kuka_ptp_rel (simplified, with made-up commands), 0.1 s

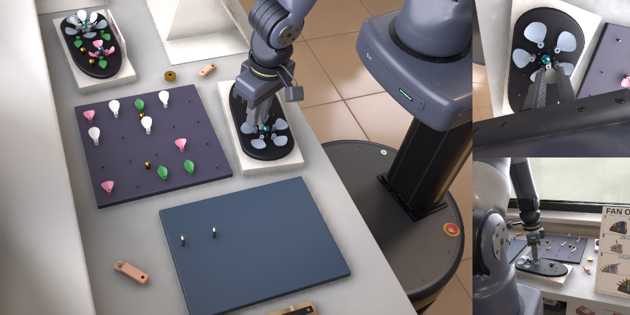R joints 1 45 105 -4 29 74, 443 -13 64, 2 -4 -100, 95 32 1, 19. Torso joints 540. Base. Camera 863 580 815, -35 -53 -77, -88 47 7

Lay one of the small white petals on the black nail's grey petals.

PTP_REL {A1 0.00, A2 0.19, A3 0.01, A4 -0.03, A5 -0.22, A6 0.03}
GRIP(0.0)
